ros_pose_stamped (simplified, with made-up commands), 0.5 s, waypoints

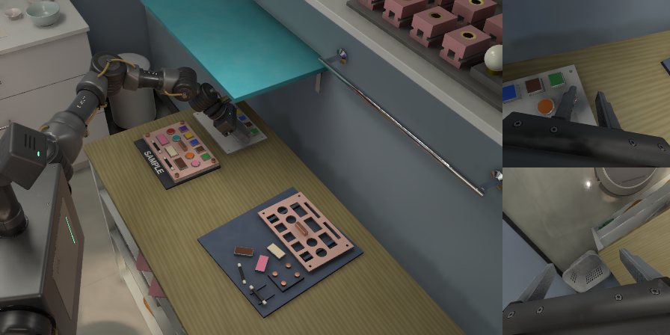R 416 -451 257, 0 0 -100, 0 100 0, 110. L 610 621 49, 64 -9 -76, -14 -99 1, 34. Base. Camera 421 -803 1289, 10 71 -69, 99 -14 0
right_pose: {position: {x: 0.4162, y: -0.4507, z: 0.2572}, orientation: {x: 0.000, y: -1.000, z: 0.000, w: 0.000}}
right_gripper: {position: 0.1100}
left_pose: {position: {x: 0.6101, y: 0.6213, z: 0.0495}, orientation: {x: 0.936, y: -0.064, z: 0.346, w: 0.027}}
left_gripper: {position: 0.0340}
base: {forward: 0.0000, left: 0.0000, turn_left: 0.000}

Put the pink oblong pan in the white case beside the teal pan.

right_pose: {position: {x: 0.4165, y: -0.4510, z: 0.2569}, orientation: {x: 0.000, y: -1.000, z: 0.000, w: 0.000}}
left_pose: {position: {x: 0.6012, y: 0.4299, z: 0.0596}, orientation: {x: 0.936, y: -0.117, z: 0.329, w: 0.044}}
left_gripper: {position: 0.0624}
